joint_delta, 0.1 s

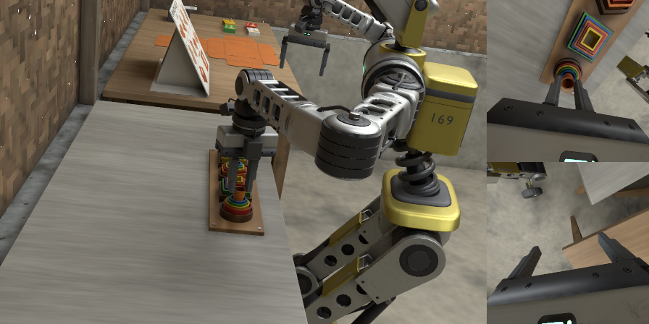R joints 123 96 -101 127 -79 110 -56, 279 -390 171, 0 0 -100, 100 -1 0, 110. L joints 90 79 -91 134 -90 90 -5, 309 285 76, 0 0 -100, -86 -50 0, 25. Torso joints 333. Base. Camera 158 1306 581, 13 -91 -40, -97 -21 14

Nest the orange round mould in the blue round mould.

L480499489499476480501497
